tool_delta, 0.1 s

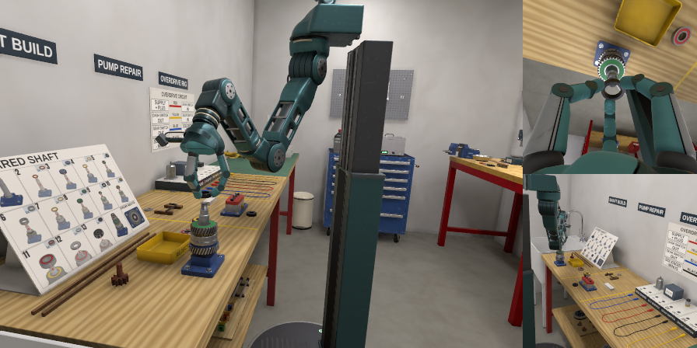R -132 186 717, 0 100 0, 39 0 92, 29, tips 0 -18 151, 22 13 152, -22 13 151. Base. Camera 381, 1 19 98, 100 -4 0

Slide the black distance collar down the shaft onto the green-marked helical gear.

R500500512500500500485t500514493i480490490m520491490 B500500500
